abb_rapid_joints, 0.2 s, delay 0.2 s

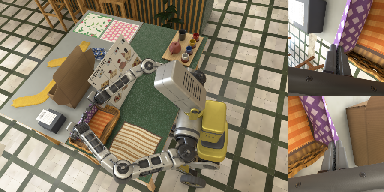R joints 114 -5 -117 56 88 -66 -17, 643 15 130, 63 -11 -77, 76 -13 64, 3. L joints 107 36 -104 70 87 -55 -62, 679 218 130, 63 -11 -77, -75 14 -64, 3. Torso joints 236. Base. Camera 75 499 1186, 21 -48 -85, -96 -26 -10
T_ROB_R: MoveAbsJ [113.6,-5.1,-116.7,55.5,87.7,-66.4,-16.7], vmax, fine, tool0;
T_ROB_R: g_MoveTo 2.5;
T_ROB_L: MoveAbsJ [107.0,35.5,-103.9,69.5,86.6,-54.8,-62.4], vmax, fine, tool0;
T_ROB_L: g_MoveTo 2.6;
Set_torso [235.6];
Set_base [0.0,0.0,0.0];

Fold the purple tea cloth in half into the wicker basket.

T_ROB_R: MoveAbsJ [113.4,-4.3,-116.6,58.3,87.6,-66.8,-14.8], vmax, fine, tool0;
T_ROB_R: g_MoveTo 0.0;
T_ROB_L: MoveAbsJ [107.0,37.1,-104.9,72.5,86.7,-54.8,-61.1], vmax, fine, tool0;
T_ROB_L: g_MoveTo 2.2;
